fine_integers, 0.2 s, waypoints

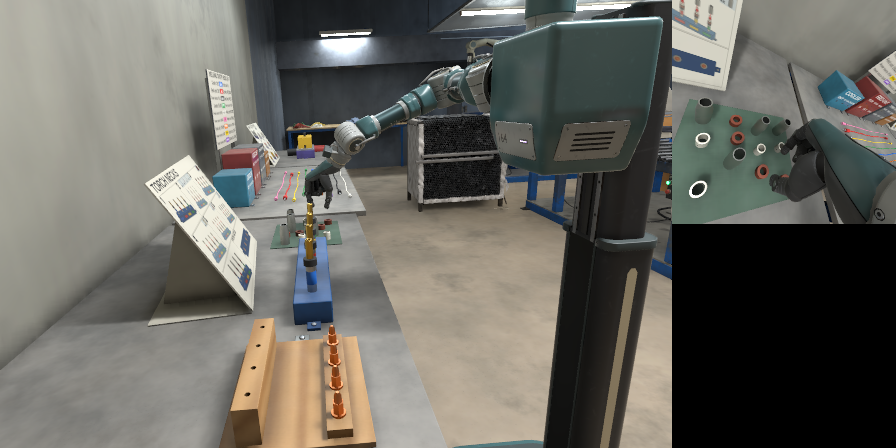R 445 -507 884, 1 0 -100, 86 -51 1, 20, tips 15 22 125, 15 71 126, 7 44 74, -10 40 66, -22 39 59. Base. Camera 444 707 1180, -4 -96 -29, -100 5 -5
44487,-50688,88403,27331,15476,143,2048,1479,2204,12453,1478,7121,12587,668,4382,7362,-976,4010,6584,-2174,3900,5949,0,0,0

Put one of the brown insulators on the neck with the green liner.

44477,-50628,87985,27295,15467,130,2084,1488,2212,12455,1484,7088,12583,660,4399,7323,-981,4011,6557,-2143,3929,5874,-6,-10,0
